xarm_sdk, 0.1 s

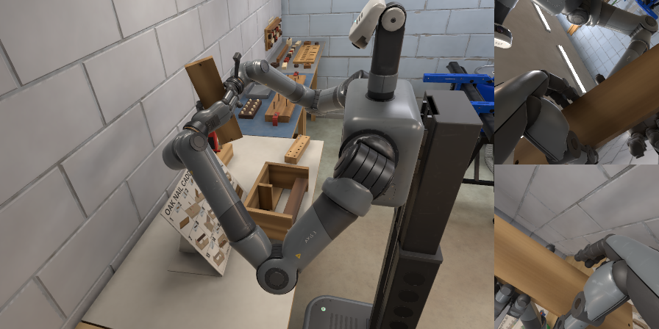R 488 -15 475, -44 88 -16, 89 41 -20, 96, tips 17 -13 122, 29 105 124, 6 107 124, -18 107 121. L 483 24 528, 44 -88 19, 89 40 -20, 69, tips 17 -4 124, 27 -89 125, 6 -90 124, -16 -90 121. Base. Camera 123 815 892, 28 -78 -57, -96 -28 -8
right.set_servo_cartesian([487.6, -15.0, 475.5, -128.7, -75.3, 64.3])
right.set_gripper_position(850)
right.move_thumb(16.7, -13.0, 121.8)
right.move_index(28.9, 104.5, 124.0)
right.move_middle(5.6, 107.2, 124.4)
right.move_ring(-17.9, 106.6, 121.2)
left.set_servo_cartesian([483.1, 23.8, 528.5, -46.7, 73.8, -111.3])
left.set_gripper_position(611)
left.move_thumb(16.7, -4.2, 123.8)
left.move_index(27.5, -89.4, 124.8)
left.move_middle(5.6, -89.9, 124.2)
left.move_ring(-16.5, -90.1, 120.8)
base.move(0.0, 0.0, 0.0)

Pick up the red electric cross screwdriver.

right.set_servo_cartesian([495.8, -32.0, 479.3, -129.0, -75.3, 64.7])
right.move_thumb(16.5, -13.1, 122.2)
right.move_index(28.7, 105.9, 123.5)
right.move_middle(5.6, 107.5, 124.3)
right.move_ring(-17.8, 106.8, 121.2)
left.set_servo_cartesian([482.9, 23.6, 528.9, -46.6, 73.7, -111.2])
left.set_gripper_position(481)
left.move_thumb(18.7, -36.8, 119.9)
left.move_index(25.6, -70.5, 123.8)
left.move_middle(5.6, -79.0, 123.1)
left.move_ring(-16.6, -85.9, 120.9)
base.move(-0.1, 0.0, 0.0)
